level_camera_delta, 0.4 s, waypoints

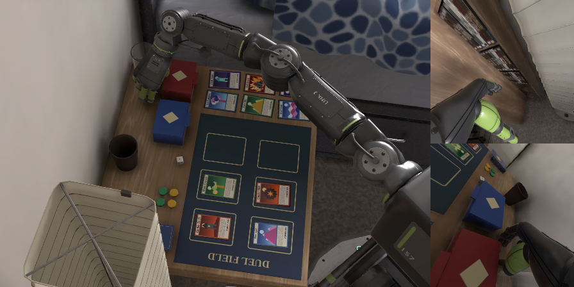R -136 1316 915, -16 98 14, -46 5 -89, 31, tips 15 24 125, 24 70 125, 6 70 126, -10 40 66, -21 39 60. L 33 1122 140, 0 100 0, 80 0 60, 96, tips 15 12 123, 21 -106 124, 4 -106 125, -13 -107 122, -28 -104 102. Camera 1997, 2 87 50, 100 -2 0

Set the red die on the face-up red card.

R500508498500500500499t500500500i500500500m500501500r500500499l500500500 L499501499500500500500
